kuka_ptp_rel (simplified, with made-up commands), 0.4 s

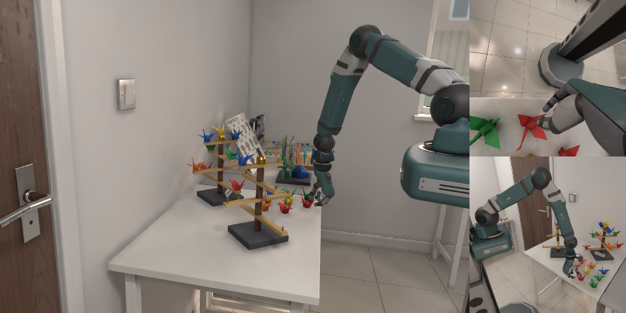R joints 33 55 108 17 171, 454 -266 39, 55 -24 -80, -73 32 -60, 6, tips 15 32 124, 16 62 125, 7 44 74. Torso joints 715. Base. Camera 108 1005 506, 47 -85 -23, -87 -49 3

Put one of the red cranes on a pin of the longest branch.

PTP_REL {A1 -0.03, A2 1.95, A3 -2.21, A4 0.26, A5 0.03}
GRIP(6.0)
